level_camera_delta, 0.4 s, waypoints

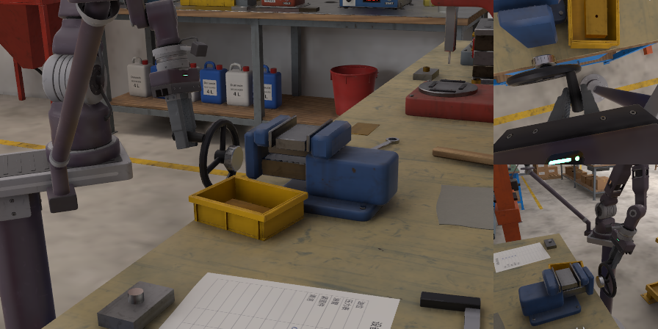R -135 427 1396, 14 96 -25, -45 -17 -88, 23. Camera 527, -1 32 95, 100 4 0

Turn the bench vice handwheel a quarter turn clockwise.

R489543478490500505489
